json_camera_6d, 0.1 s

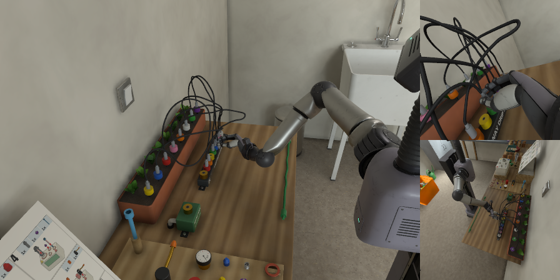R 38 9 1252, -96 9 26, 15 -63 76, 6, tips 12 29 104, 20 46 105, 4 49 106, -9 36 47. Base. Camera 808, -5 -83 -56
{"arm": {"position": [0.038, 0.009, 1.252], "rotation": [-0.232, -0.774, -0.590, 0.147, -0.627, 0.765], "gripper": 0.006, "thumb": [0.012, 0.029, 0.104], "index": [0.020, 0.046, 0.105], "middle": [0.004, 0.049, 0.106], "ring": [-0.009, 0.036, 0.047]}, "base": [0.000, 0.000, 0.000]}

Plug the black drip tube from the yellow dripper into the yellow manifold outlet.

{"arm": {"position": [0.012, 0.019, 1.264], "rotation": [-0.104, -0.804, -0.586, 0.182, -0.595, 0.783], "gripper": 0.000, "thumb": [0.016, 0.052, 0.095], "index": [0.018, 0.036, 0.101], "middle": [0.004, 0.038, 0.100], "ring": [-0.009, 0.035, 0.047]}, "base": [0.000, 0.000, 0.000]}
